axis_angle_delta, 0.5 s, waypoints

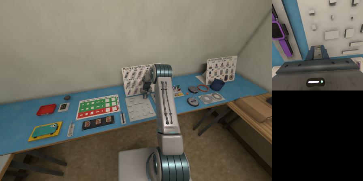R 654 -38 28, 0 0 -100, -7 100 0, 23. Base. Camera 5 140 771, 71 -9 -70, -13 -99 0

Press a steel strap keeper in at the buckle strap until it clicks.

position: -1.4 -7.1 0.9; rotation: 0.14 -0.40 0.91 0.2; gripper: 1.7
base: 0.0 0.0 0.0
